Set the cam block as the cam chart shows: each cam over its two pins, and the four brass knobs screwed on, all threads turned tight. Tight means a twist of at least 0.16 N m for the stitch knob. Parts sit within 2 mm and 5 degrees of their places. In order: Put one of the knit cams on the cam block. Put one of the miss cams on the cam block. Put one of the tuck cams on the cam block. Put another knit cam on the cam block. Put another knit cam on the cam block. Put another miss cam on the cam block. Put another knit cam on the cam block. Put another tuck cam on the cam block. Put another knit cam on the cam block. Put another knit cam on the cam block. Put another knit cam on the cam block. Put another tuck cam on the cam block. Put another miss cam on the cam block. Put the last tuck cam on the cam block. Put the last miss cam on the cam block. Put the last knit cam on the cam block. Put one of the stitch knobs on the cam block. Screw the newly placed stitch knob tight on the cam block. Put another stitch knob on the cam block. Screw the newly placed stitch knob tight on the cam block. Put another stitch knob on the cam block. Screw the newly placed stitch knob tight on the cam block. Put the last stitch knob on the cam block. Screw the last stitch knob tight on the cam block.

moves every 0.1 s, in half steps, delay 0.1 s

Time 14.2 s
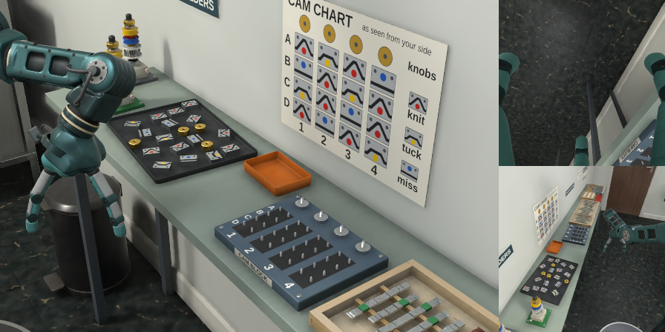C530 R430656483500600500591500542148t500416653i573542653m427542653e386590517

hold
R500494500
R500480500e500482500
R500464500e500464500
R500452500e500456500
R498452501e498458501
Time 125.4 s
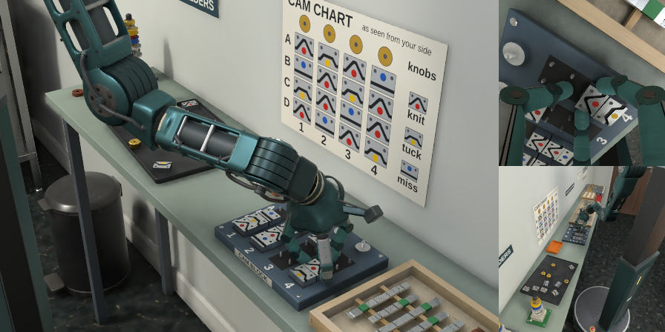C530 R529672469512599508419514443042t500471651i526515652m475515651e451602485

R500498500i506504501m493504501
R498498501t500498500i505503501m494504501
Rm495503501
R500498500i500500499
Ri499500500
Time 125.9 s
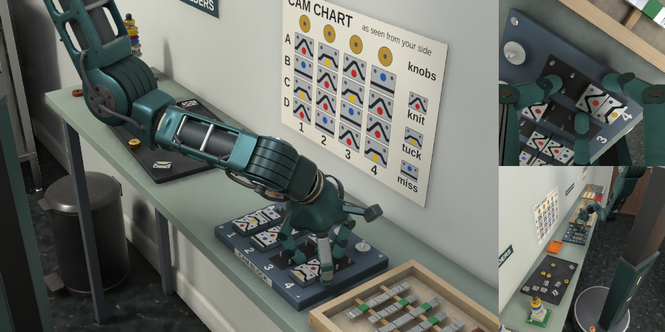C530 R529672469512599508419514442056t500465652i531518653m467519653e451602485

hold
Rt500503500i498499500m503498500
R500496500t500505500i496497500m508495500
R500490500t500505500i495497500m510494500
R500480500t500505500m505497500
R499474503500498500500t500505500i496497500m504497500
R497474512496492502500t500501499i498499499m502499499
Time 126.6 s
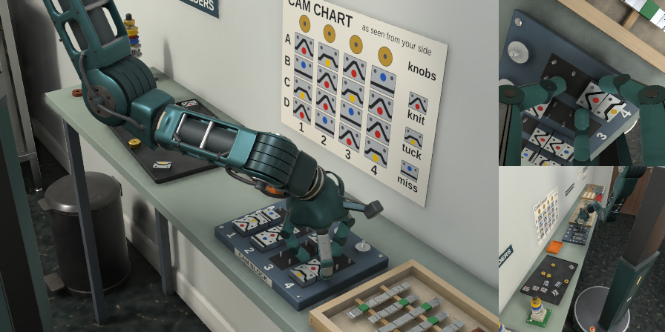C530 R529668469512599508420515442041t500472652i526515653m475514653e450602485

R493478528493484503500t500502499i497498499m505497498
R489480541488474503500t500501500i498499500m501499500
R485484552485468505500t500502500i498499500m502499500
R482486564483464506500m501499500
R479488572483458506500t500501500i498499499m502499499
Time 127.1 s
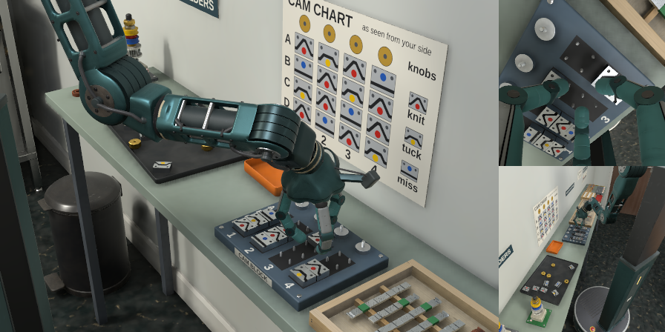C530 R525663480508600498436504423035t500474652i523513652m479512652e448604491

R474492581483454506500t500500501i500500501m499501500
R471494587485452505500i500500501
R465494594485450505500m498501501
R463494600487448504500
R461496605488448503500
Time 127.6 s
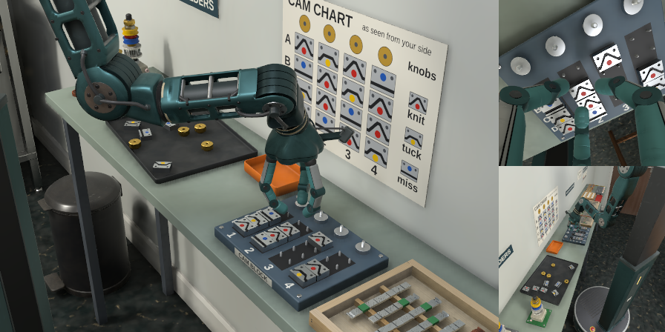C530 R518661501507599487471489405035t500474653i523513653m478513652e443606499

R459498608490446503500
R454498613493446503500
R452498614496448502500
R451498615498450501500
R449500615500450500500
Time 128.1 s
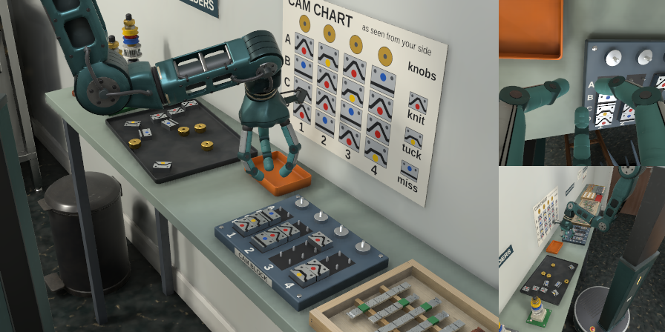C530 R505660534514598484524481405035t500474653i523513653m477513653e439606505

R448500618502452499500
R446500619504456498500
R445500617506460499500
R444500615508462498500
R443500614508466498500
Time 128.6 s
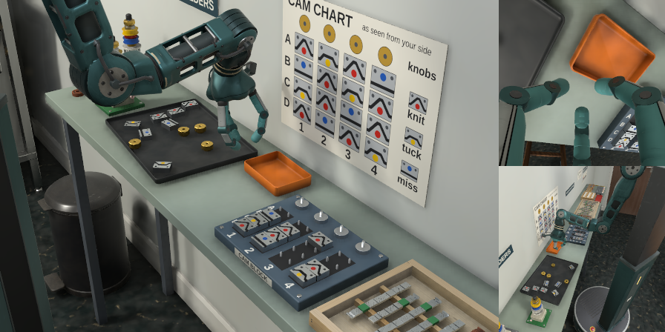C530 R492660562520598491557481420035t500474653i523513653m477513653e439606513

R443500612508470498500
R443502607508474498500
R445504604510478497500
R446506601510480497500
R446508595510482497500
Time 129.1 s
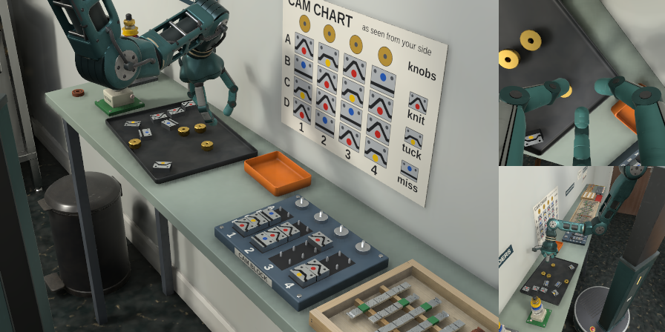C530 R476661594524597504576484437035t500474653i523513653m477513653e439603525

R447508588509486496500
R450510581508488494500
R454512575508488494500
R457516567510490493500
R461520557509492491500
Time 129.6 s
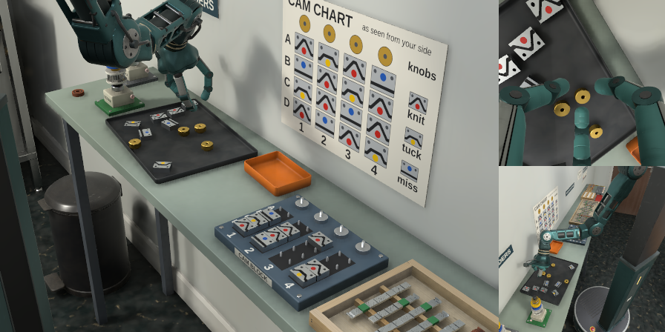C530 R463664616528595514582484445035t500474653i523513653m477513653e437598537

R467520547506492490500
R472520538506494490500
R474520530505494493500
R480516523505496493500
R487512515
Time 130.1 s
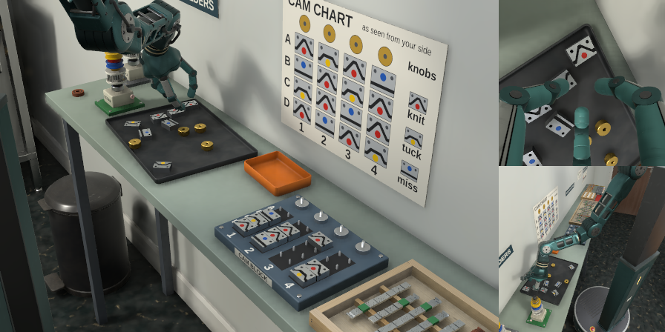C530 R455670626535591520583479449035t500474653i523513653m477513653e434595544

R494506505503498496500
hold
hold
hold
R501512502
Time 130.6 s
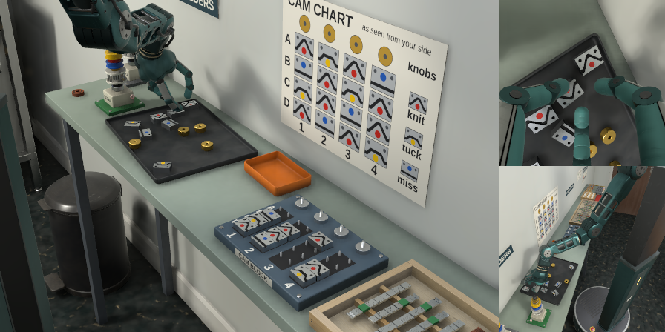C530 R455670627537590522583479449035t500474653i523513653m477513653e433595544

R500524504501500502500
R500526504
R501520502
hold
R499502498
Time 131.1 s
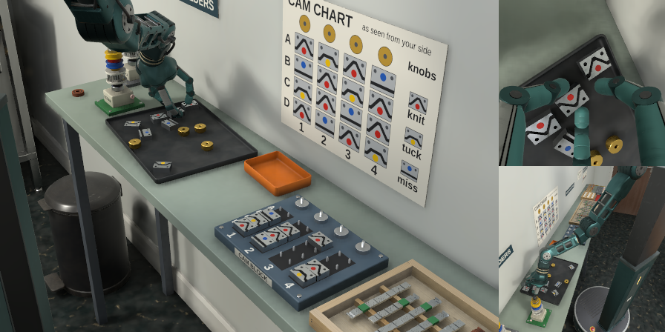C530 R455675628536591522583479449035t500475653i523513653m477513653e434593547

hold
hold
R500502500t500503500i497498500m503499500
Rt500505500i495497500m504497500
hold
Rt500502498i497498498m503498498
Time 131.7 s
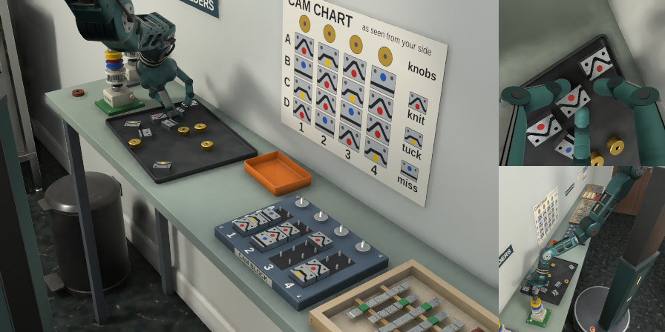C530 R454676628536591522584480449029t500477653i519511653m479512653e434593547

Rt500506497i493496496m508495496
hold
R500492500t500508497i492496496m510494495
R500480500t500509496i494497497m511494495
R500468500t500505498i501500500m506496497
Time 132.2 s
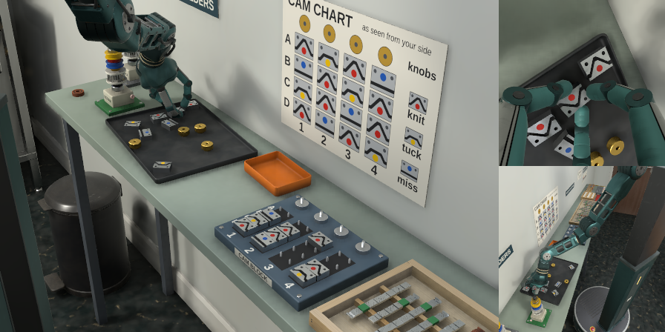C530 R455675628536591522583479449021t500478652i511506648m481511652e434594546

R500462500
R500474500t500505498i502501501m507496497
R499490498t500507497i498499499m510494496
Rt500509496i496497498m512493494
Rt500510495i494497497m513492493
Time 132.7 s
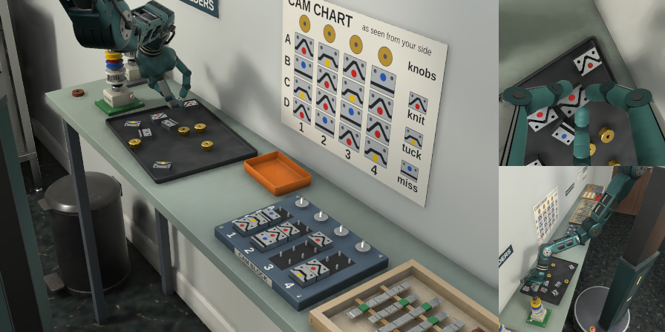C530 R455669627536591522583479449021t500479652i511506648m481511652e434595544

Rt500512495i494497497m515491493
Rt500513494i494497496m516490491
R505496497499496498500
R510488493498492496500i498499499
R517482485496488495500t500512495i500500501m516491492
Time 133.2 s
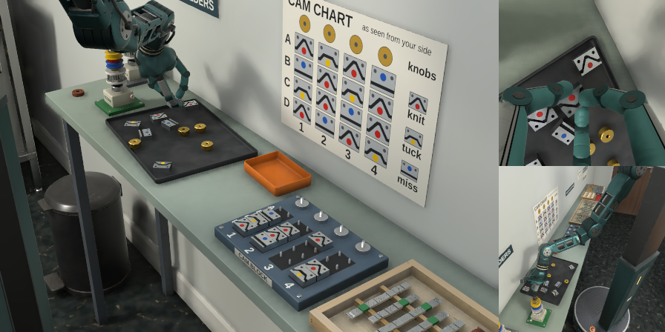C530 R456668627536590523585478452014t500479651i503502643m481511651e434595543

R526476476495482494500
R534474468496478491500
R540476459494474487500i501501501m514491493
R548480448490470485500
R557482439489468481500t500511495m513492493
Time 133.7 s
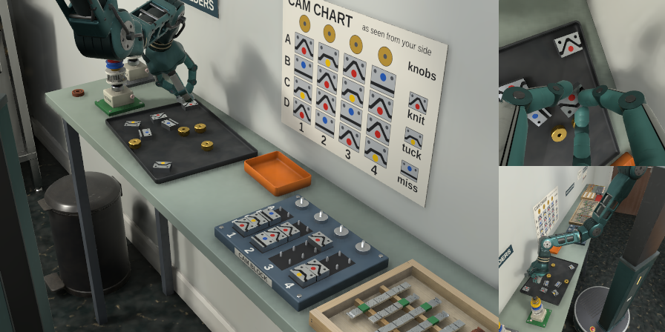C530 R465661618540588526590467472015t500479652i504502645m481511651e436599536

R561488429487468477500t500510496i502501501
R568492419484468476500m513492494
R572496410481466478500m513492494
R574500405479466479500
R575502398477466480500
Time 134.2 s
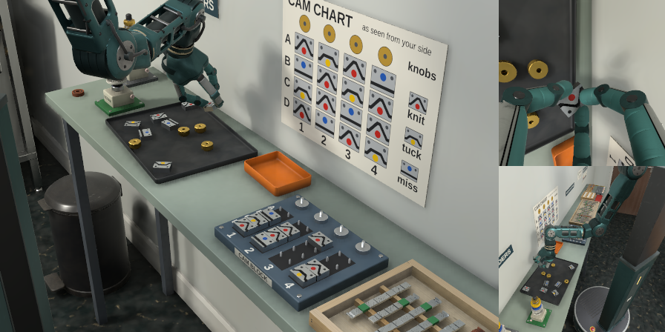C530 R484659595548583528585448507017t500479652i506503646m481511651e437603524

R577502392473466482500m512493494
R579504387472466483500
R577506383471468485500i501501500
R573506379469468491500
R572504377466468494500t500510496
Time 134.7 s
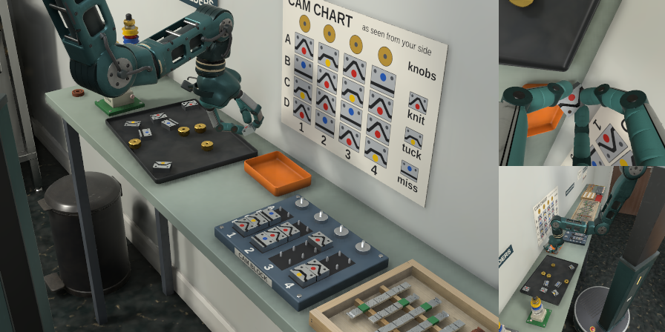C530 R502660568551583524572444542017t500479652i506504646m481511651e439605515

R567504377467468500500m512492494
R563504377469468504500t500511495i499499499m513492493
R557502378471468509500i498499499m514491493
R550500378472470516500m514491493
R544498379476470520500t500512495m514491493
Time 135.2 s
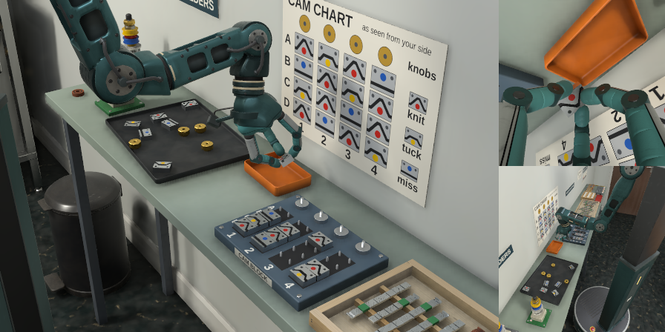C530 R519662532539591514554465577016t500479652i505503645m481511651e446604510

R536498381480472527500
R524498384486476531500
R515496388491478533500
R505496395499482534500t500511495m513491493
R497498402504488536500i501500501m513492494
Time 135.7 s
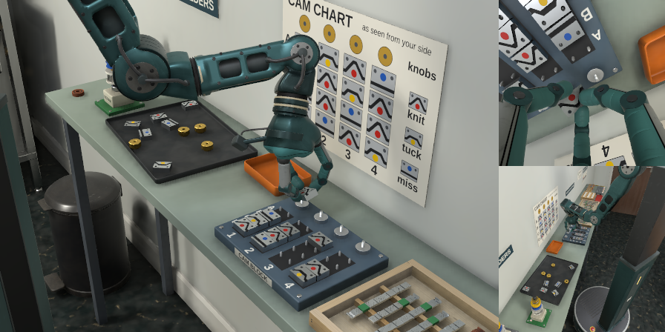C530 R523661504511599510543486589016t500479652i505503645m481511651e460600504

R485504409510492535500
R476510418516496532500
R471516430517500527500
R470520441518504520500t500510496i501500500m512492494
R469522455518504514500
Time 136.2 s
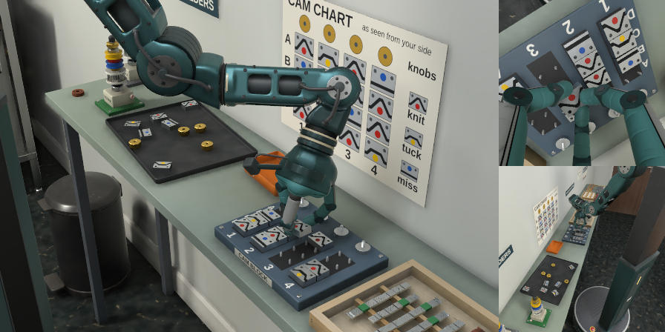C530 R517664482482595524543486589016t500479652i506503646m481511652e471593492

R473520466514506511500t500509496m512492494
R481514478510504506500m512492494
Rt500510496m512492494
Rm512492494
Rm512492494
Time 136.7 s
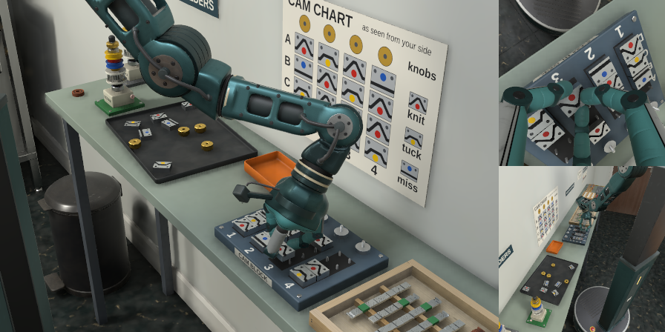C530 R512667476477591534547480586017t500479652i506504646m481511652e472591487

R500500500m512492494
hold
hold
R499506498
R499512498
R499514498
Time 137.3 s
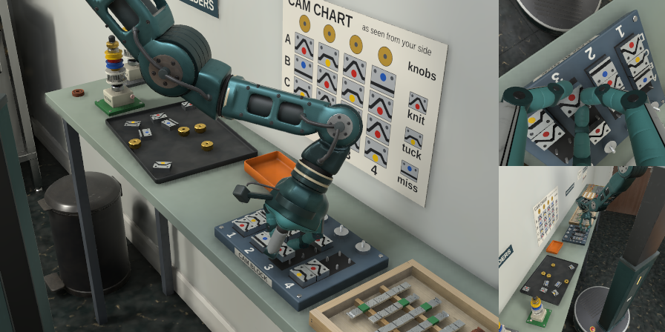C530 R511668476477591533547480586017t500479652i506504646m481511652e473591487

R500512500
R500512500
R500510500m512492494
R500506500m512492494
Rm512492494
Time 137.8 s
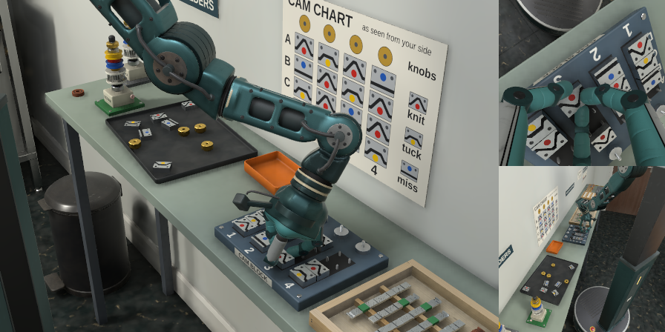C530 R512671476477591533547480586017t500479652i506504646m481511652e474590487

Rm512492494
Rm512492494
Rt500507497m509494496
Rt500502499m503498499
R500500500t500499500m499500500
Rt500499500i501501500m499501500
Rt500498500i502501500m499501500
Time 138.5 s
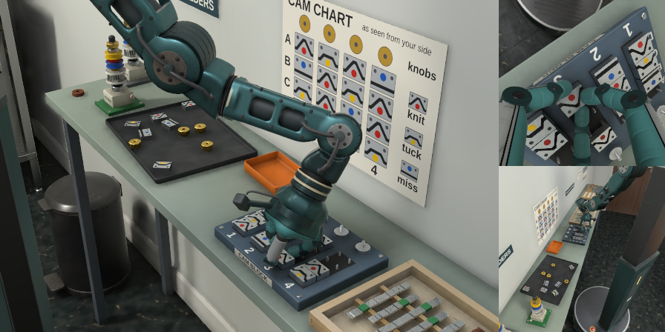C530 R512671476477591533547480586020t500477652i507504646m479512652e474590487

Rt500498500i503502501m498501500
Rt500494500i509505502m495503500
Rt500490500i515508504m491505500
R499500498t500489501i515509505m490506501
R500496500t500490501i512507504m490506501
R500490500t500492502m491505502
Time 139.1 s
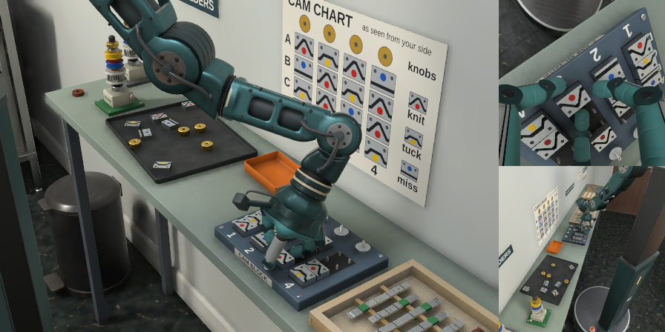C530 R511671476477591533547480586044t500467652i523513651m473515651e474590487

R503480501t500496501m492505502
R503474501t500503500i502501501
R503472510497496499500t500505500m501499500
R503476521493490499500m506497500
R505480533490486498500t500502500
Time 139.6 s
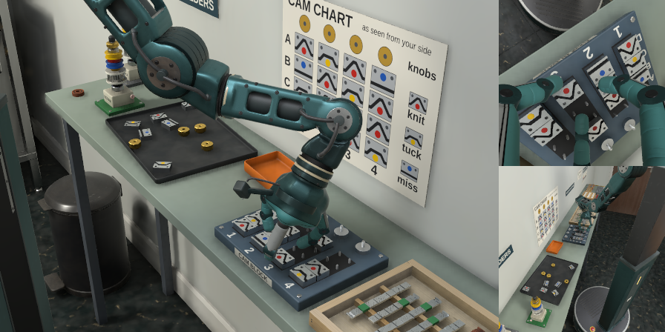C530 R512665478476592530543482588050t500467653i527515652m468518653e471593489

R506484546489482496500
R505488557487478495500
R503494567487474495500
R500498578488472493500
R496502584489470492500
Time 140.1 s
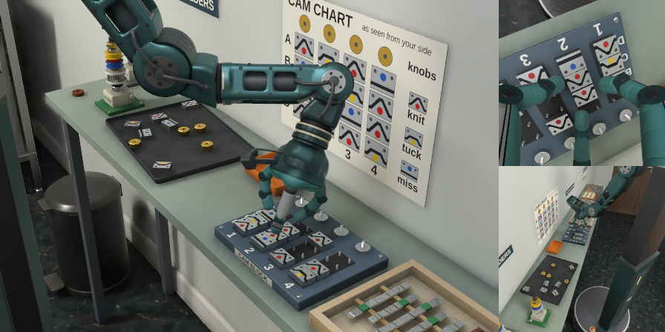C530 R513662493476596514523492597047t500468653i527516652m472516653e465597501

R491502593493470490500
R488504599495470489500
R481504604497470488500
R477504609497468490500
R469502612501468493500
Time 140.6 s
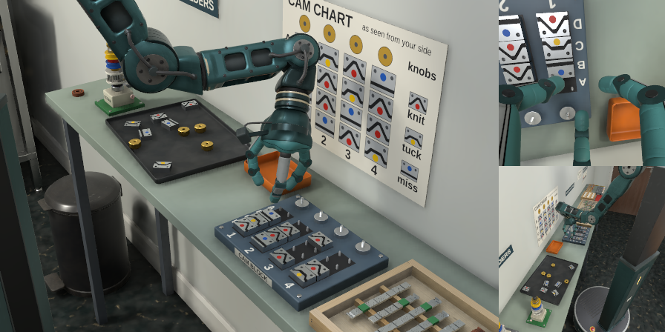C530 R509663520484599502494497600047t500468653i527516652m472516653e456600513

R467500616505470493500
R459500617505470493500
R451500616506468495500
R447498616509466496500
R445496617510466497500
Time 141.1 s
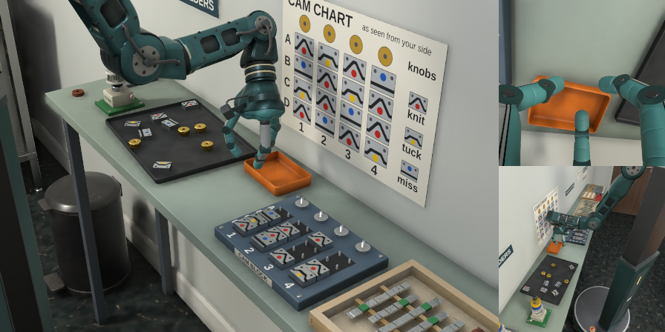C530 R498663551489599502464494593047t500468653i527516652m472516653e449601523

R441496617510466497500
R435496615510464497500
R433496610509462496500
R431496606509462496500
R428496601509460496500
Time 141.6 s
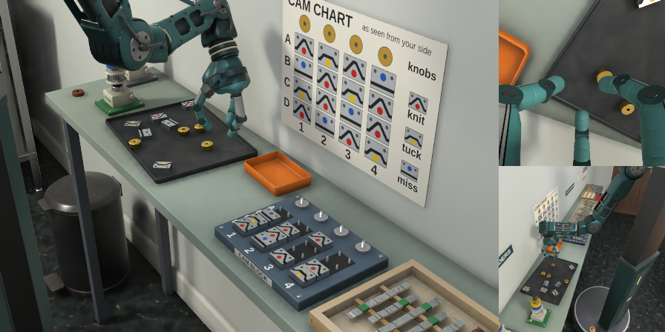C530 R481662581491599506435490575047t500468653i527516652m472516653e442599534

R427496597511460495500
R426500591510460493500
R428502586510460493500
R431506578511460495500
R432510570513462494500
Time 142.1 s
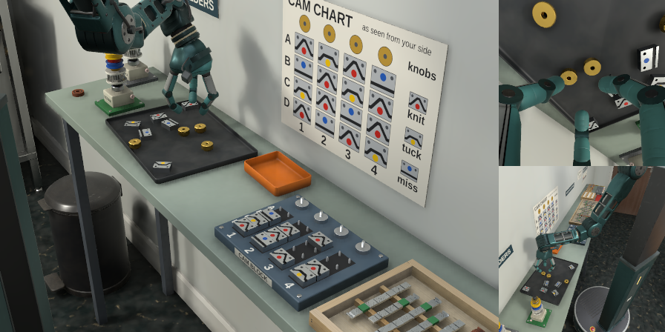C530 R460663608494599512410490542047t500468653i527516652m472516653e434595543

R434516561513464496500
R438522552513468498500
R447524543513472500500
R454524533512476501500
R463522524510480502500
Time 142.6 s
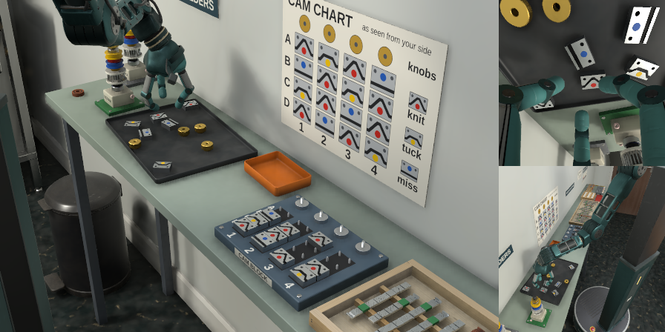C530 R446668619492598520402488517047t500468653i527516652m472516653e427594547

R471518518510486502500
R485510510505492502500
hold
hold
hold
R500514500502500499500
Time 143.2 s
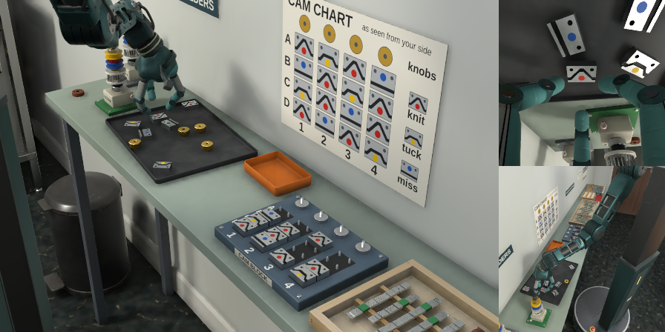C530 R442670622489597523401487509047t500468653i527516652m472516653e426594547

R500528500
R499528498
R500518500
hold
hold
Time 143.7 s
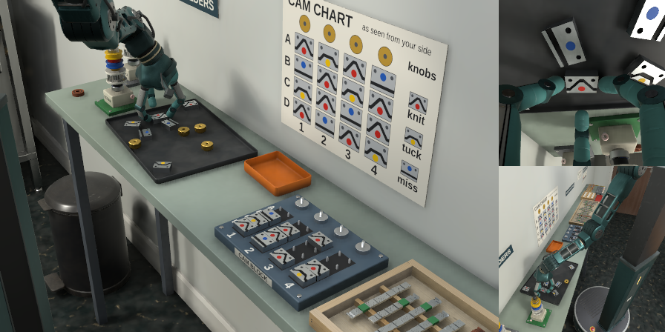C530 R442676622489597524401487509047t500468653i527516652m472516653e426593549

hold
R501502497t500503500i498499500m504498499
Rt500505500i496498500m505497499
R500502500t500505500
Rt500504498i495497498m505497498
Rt500509496i488493495m511494495
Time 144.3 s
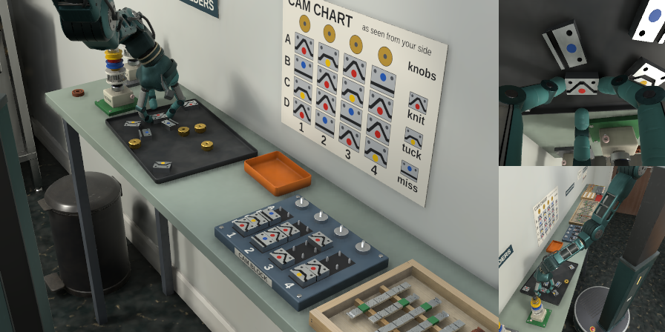C530 R442676622490597524401487509040t500471653i525514653m476514652e426593549

Rt500514494i482490491m516491492
R500492500t500514495
R500480500t500514495i483490492
R499468498t500511496i487492494m500500501
R499462498t500506498i493496497m492505505
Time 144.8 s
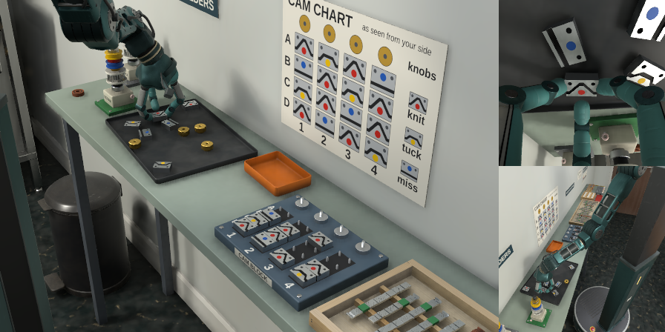C530 R442672622489597524401487509026t500472652i523513651m492505645e426594547

R500474500t500505498i494496498m491505505
Rt500506498i493496498m494503503
Rt500508498i491494497m499500500
Rt500510497i488493495m504498498
R502498499500502500500t500512496i485491494m506496497
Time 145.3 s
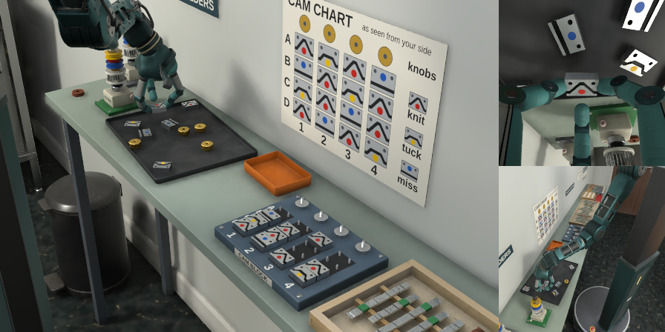C530 R442669622489597524401487509032t500473652i524514652m485508648e426595546

R510490497504516503500i485491493
R518484496505530506500t500510496i487492494m502499499
R527478492509546509500t500509497i488493495m498501501
R538474486510558511500t500508497i490494496m496502502
R548474479512570512500t500507497i491494496m496502502
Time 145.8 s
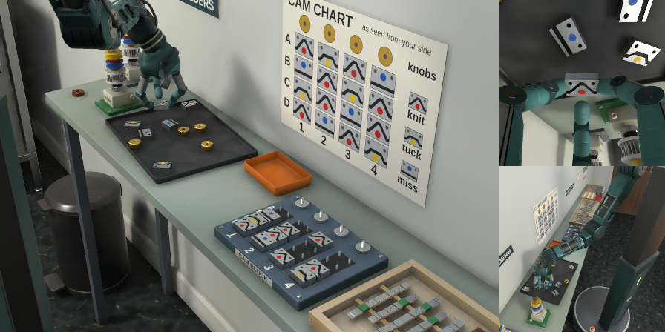C530 R448665620493594533410480539029t500472652i523514652m488507647e428596544

R555476471513578514500
R563480461515586513500
R572484452514592511500t500509497i490494496m501500500
R579492442513596509500t500510497i488493495m502499499
R584496435515598508500t500510496m503498498
